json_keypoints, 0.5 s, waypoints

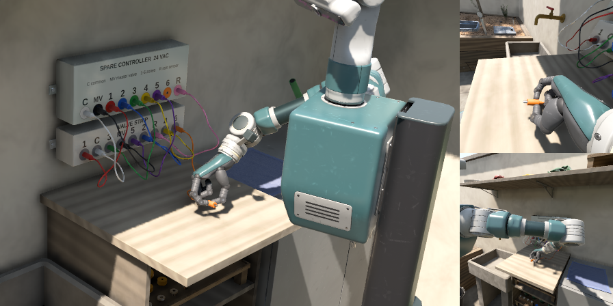R 410 -281 26, -29 37 -88, 79 62 0, 0, tips 16 36 106, 24 57 106, 6 45 63, -10 42 56, -22 42 51. Base. Camera -255 1251 864, 35 -86 -38, -91 -41 9
{"arm": {"points": [445.3, -325.0, 132.5, 402.5, -287.1, 26.5, 418.2, -274.7, 26.4], "thumb": [15.8, 36.1, 105.5], "index": [23.9, 57.3, 106.2], "middle": [6.5, 45.0, 62.9], "ring": [-9.9, 42.4, 56.4], "little": [-21.9, 41.6, 51.2]}, "base": [0.0, 0.0, 0.000]}

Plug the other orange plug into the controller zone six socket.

{"arm": {"points": [480.4, -307.1, 230.7, 455.1, -256.0, 124.7, 474.3, -250.5, 124.6], "thumb": [19.8, 44.1, 101.5], "index": [20.2, 51.2, 103.7], "middle": [6.5, 45.2, 61.9], "ring": [-9.9, 43.0, 55.3], "little": [-21.8, 42.3, 50.5]}}
